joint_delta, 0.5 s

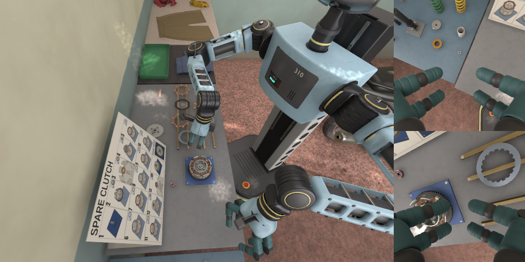R joints 70 24 -79 103 -117 89 27, 460 -17 791, 20 7 -98, -64 -75 -18, 21, tips 19 -18 109, 19 18 110, -19 18 110, -19 -19 110. L joints 102 77 -99 117 -109 76 -48, 511 348 894, 45 11 -89, 1 -99 -12, 41, tips 19 28 113, 19 -28 113, -19 -28 113, -19 28 113. Torso joints 578. Base. Camera 653 348 1450, -27 -52 -81, -91 42 4

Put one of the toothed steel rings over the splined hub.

R471654449635375376361499t500500500i500500500m500500500r500500500 L500500500500500500500499t500500500i500500500m500499500r500500500 B500500500
